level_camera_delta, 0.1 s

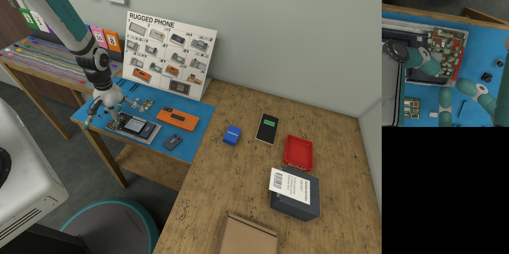R -275 565 495, 0 100 0, -39 0 92, 30, tips 0 -23 133, 111 -36 131, 13 19 133, -13 18 133, -112 -36 129. Base. Camera 604, 3 79 62, 100 -4 0

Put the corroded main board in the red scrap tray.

R499510500i502499498m500500500r500500500l500500500 B500500500
